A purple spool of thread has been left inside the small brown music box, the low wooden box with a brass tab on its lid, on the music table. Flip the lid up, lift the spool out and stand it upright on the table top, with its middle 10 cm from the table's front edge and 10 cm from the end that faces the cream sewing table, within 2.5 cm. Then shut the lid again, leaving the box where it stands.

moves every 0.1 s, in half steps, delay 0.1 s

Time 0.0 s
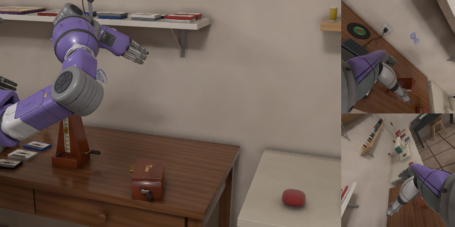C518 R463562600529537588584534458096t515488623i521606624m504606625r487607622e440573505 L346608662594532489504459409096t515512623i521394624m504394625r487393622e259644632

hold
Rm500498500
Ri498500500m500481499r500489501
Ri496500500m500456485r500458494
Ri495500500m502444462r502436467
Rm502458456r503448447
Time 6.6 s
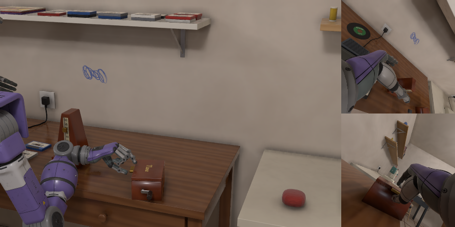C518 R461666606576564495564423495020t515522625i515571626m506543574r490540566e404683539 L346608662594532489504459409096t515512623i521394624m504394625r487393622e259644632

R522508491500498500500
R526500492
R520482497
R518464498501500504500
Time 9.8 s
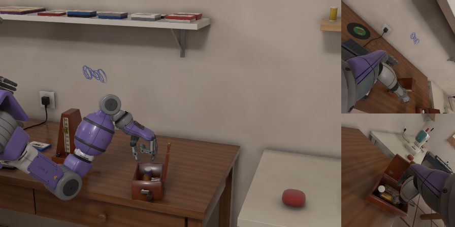C518 R475658606504600500600496494020t515522625i515571626m506543574r490540566e411667576 L346608662594532489504459409096t515512623i521394624m504394625r487393622e259644632

hold
hold
R502506507502500505500
R509516518509496512500
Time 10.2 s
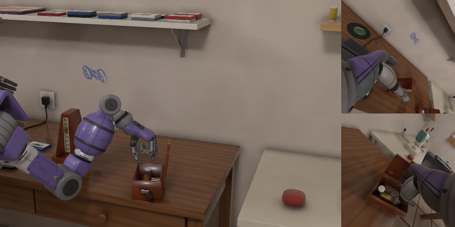C518 R475658607503600500600497494020t515522625i515571626m506543574r490540566e411667576 L346608662594532489504459409096t515512623i521394624m504394625r487393622e259644632

R513524528516494516500
R517528531519494519500
R513532528517494519500
R508540520512494513500
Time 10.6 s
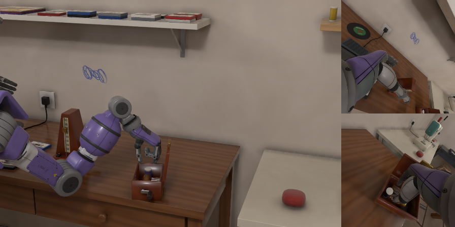C518 R477664613490599512599510498020t515522625i515571626m506543574r490540566e411665579 L346608662594532489504459409096t515512623i521394624m504394625r487393622e259644632

R503540510507498505500
R501538504
R500530500500500500500
R503520499
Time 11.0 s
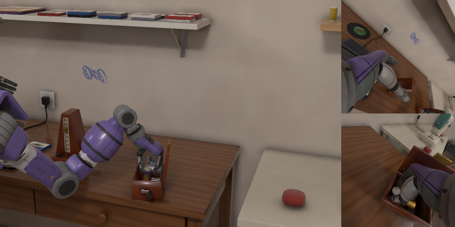C518 R477672615485598515599515501020t515522625i515571626m506543574r490540566e408666579 L346608662594532489504459409096t515512623i521394624m504394625r487393622e259644632

R504510499
hold
R500502500
hold
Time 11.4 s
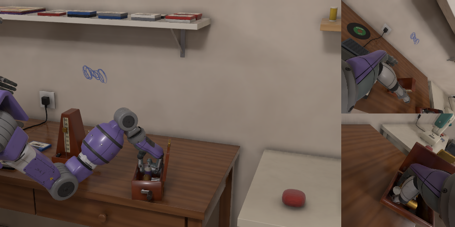C518 R478674615485598515599515501019t515522625i515571626m506543574r490540566e408667578 L346608662594532489504459409096t515512623i521394624m504394625r487393622e259644632

Rt499502500i499499500
Rt500507500i500495500
R498502499
R496502501t500507500i500494500
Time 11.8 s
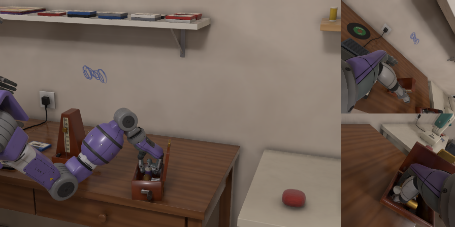C518 R478674615486598515599514501015t515526625i515568626m506543574r490540566e408667578 L346608662594532489504459409096t515512623i521394624m504394625r487393622e259644632

Rt500506500i500494500
R497500501t500506500i500494500
Rt500504498i500495498
Rt501509497i501490497m500500498r500500498
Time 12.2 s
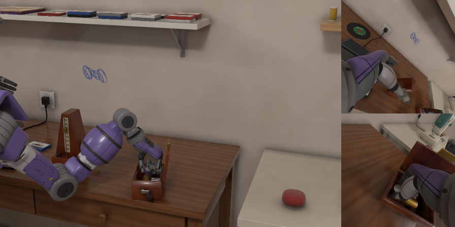C518 R477674615486598515599514501008t515531625i515565626m506543574r490540566e407668578 L346608662594532489504459409096t515512623i521394624m504394625r487393622e259644632

Rt501514495i502486495m500500497r500500497
hold
Rt501515496i502486496m500500497r500500497
Rm500500497r500500497
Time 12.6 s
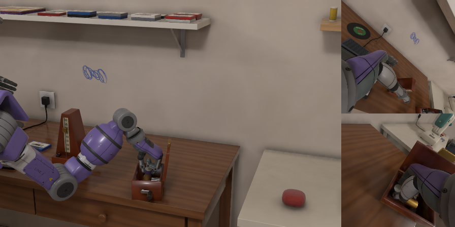C518 R477674615485598515599515501007t515532624i515563625m506543571r490540563e407668578 L346608662594532489504459409096t515512623i521394624m504394625r487393622e259644632

R500488500m500500497
R500468500m500500497r500500497
R500448500
R500436500m500500497r500501497
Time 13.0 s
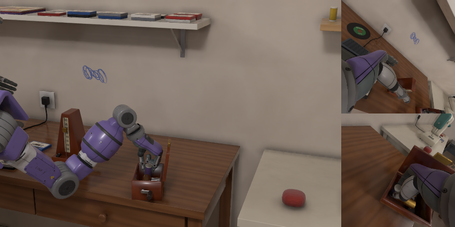C518 R477670615485598515599515501006t515532624i515564626m506544567r490540560e408666579 L346608662594532489504459409096t515512623i521394624m504394625r487393622e259644632

R504424499503498499500
R509418499506494496500i503485495m500500497r500501498
R516418497512488491500
R524422498515482486500
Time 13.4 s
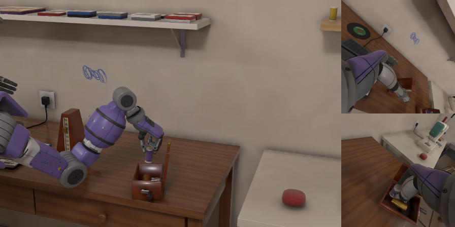C518 R478653615488598518599512505006t515532624i516564626m506544564r490541557e414659583 L346608662594532489504459409096t515512623i521394624m504394625r487393622e259644632

R533428497519478483500m500501499r500501499
R537434496519476483500
R540444495517474483500
R542452494515472482500
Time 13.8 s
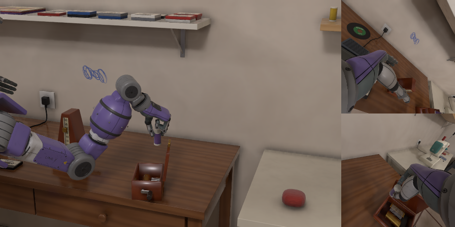C518 R486637615495596529597498522007t515532624i516563626m506544563r490542556e421652584 L346608662594532489504459409096t515512623i521394624m504394625r487393622e259644632

R543462492513472481500
R546472491511472481500
R548486489508472482500
R549498487504470482500
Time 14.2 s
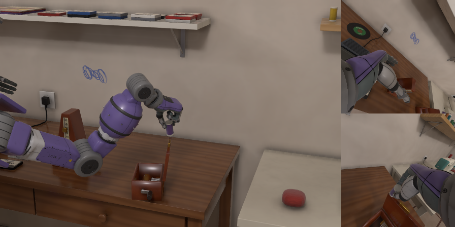C518 R496630614501593537589482542007t515532624i516563626m506544563r490542556e428648581 L346608662594532489504459409096t515512623i521394624m504394625r487393622e259644632

R550512484501468485500
R546526482496468488500
R542536483493468489500
R536546483491468490500
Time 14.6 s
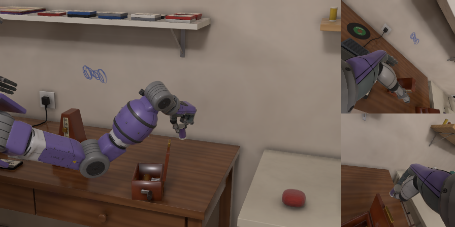C518 R506633610502593536574474562007t515532624i516563626m506544563r490542556e435646574 L346608662594532489504459409096t515512623i521394624m504394625r487393622e259644632

R528556480487468493500
R520564479484468498500
R513568481482470502500
R507570481480470503500
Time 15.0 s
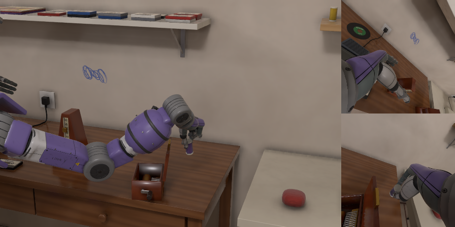C518 R512646606497597526556480581007t515532624i516563626m506544563r490542556e441644565 L346608662594532489504459409096t515512623i521394624m504394625r487393622e259644632

R498570480479472505500t502514495m500501500r500501500
R490570480480474508500
R487572483480476510500
R486570487482480509500
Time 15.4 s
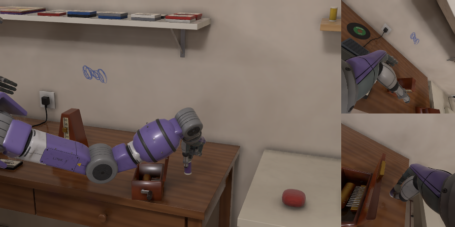C518 R511662601488599510538495592007t515532624i516563625m506545563r490543556e444643559 L346608662594532489504459409096t515512623i521394624m504394625r487393622e259644632

R491564490487486506500
R495550496
R498536499e492514504
R500528500
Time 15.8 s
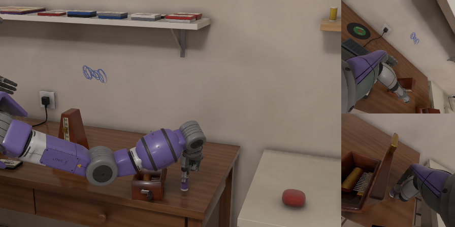C518 R509674599484599501530504595007t515532624i516563625m506545563r490543556e444644557 L346608662594532489504459409096t515512623i521394624m504394625r487393622e259644632

R500516500
R500506500
hold
hold
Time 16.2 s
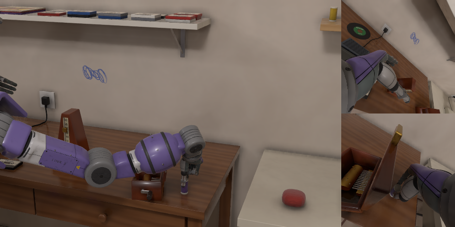C518 R509677599484599502530503595007t515532624i516563625m506545563r490543556e443646557 L346608662594532489504459409096t515512623i521394624m504394625r487393622e260644632

Rt502510497i501490497
Rt500503499i500497499
Rt500499500i500501500
Rt500499500i500501500
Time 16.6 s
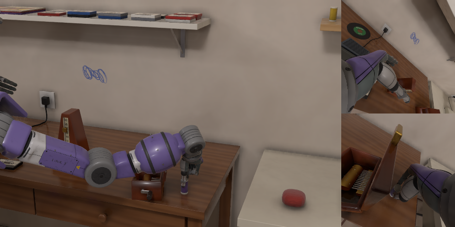C518 R509677599484599501530503595009t515531624i516564625m506545563r490543556e443646557 L346608662594532489504459409096t515512623i521394624m504394625r487393622e260644632

Rt500498500i500502500
Rt500498500i500502500
Rt500493500i500506500m500499502r500499502
Rt500493500i500506500m500498506r500498506
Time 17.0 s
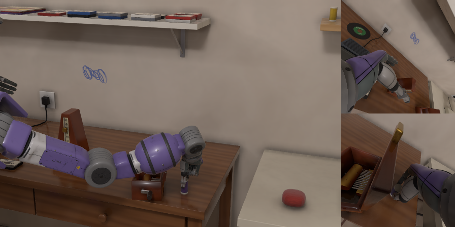C518 R509678599484599501530504595012t515529624i516566625m506545563r490543556e443646557 L346608662594532489504459409096t515512623i521394624m504394625r487393622e260644632

Rt500494500i499505500m500498507r500497507
Rm500499507r500498506
R500494500m500500505r500499504
R500478500m500500504r500500503
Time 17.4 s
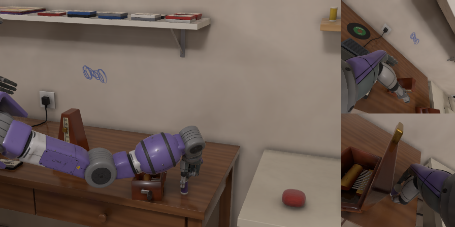C518 R509678599484599501530504595021t515522624i515572625m506543571r490540563e443646557 L346608662594532489504459409096t515512623i521394624m504394625r487393622e260644632

R501458498500502500500
R503444499501512498500
R504438501499522496500
R503442503499530496500
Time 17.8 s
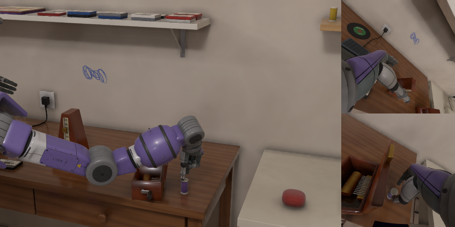C518 R509668599485599502536503593021t515522624i515572625m506543574r490540566e444644558 L346608662594532489504459409096t515512623i521394624m504394625r487393622e260644632

R503446503500536494500
R501448503501538492500
R499448502499536491500
R499446502499536491500
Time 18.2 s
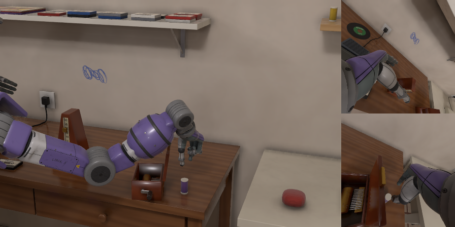C518 R510656599492600505560501580021t515522624i515572625m506543574r490540566e442646561 L346608662594532489504459409096t515512623i521394624m504394625r487393622e260644632

R499446504499536491500e490498524
R495448502500536489500
R492452504500534489500
R490456503500534489500
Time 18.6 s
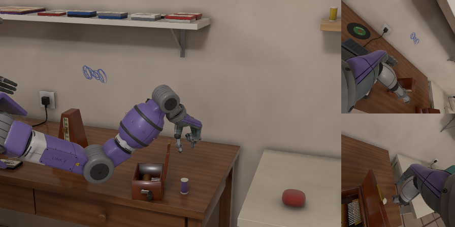C518 R509644600501600506579496561021t515522624i515572625m506543574r490540566e440646565 L346608662594532489504459409096t515512623i521394624m504394625r487393622e260644632

R488458504502536488500
R483464505502534488500
R482468504500536487500
R479476505500536487500
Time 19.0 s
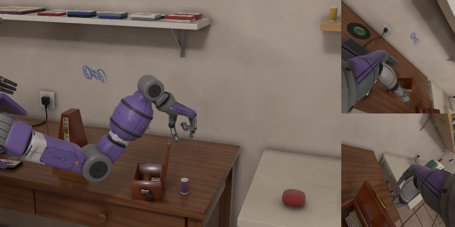C518 R507635601511599505592487538021t515522624i515572625m506543574r490540566e437647569 L346608662594532489504459409096t515512623i521394624m504394625r487393622e260644632

R475482506500534487500
R472490507502534488500
R470498507502534488500
R466510507502534488500
